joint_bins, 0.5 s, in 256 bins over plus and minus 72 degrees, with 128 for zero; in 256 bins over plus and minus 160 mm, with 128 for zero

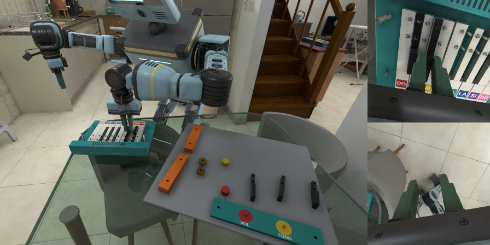R joints 138 74 -86 123 -79 101 78, 419 -352 136, -1 0 -100, -47 -88 0, 32. L joints 125 23 -88 105 -89 91 106, 475 49 53, -2 -2 -100, 40 -91 1, 10. Torso joints 268. Base. Camera 940 481 479, -77 -33 -55, -41 91 2

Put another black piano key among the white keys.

128 128 128 128 128 128 128 74 127 128 127 130 125 127 129 16 128 128 128 128
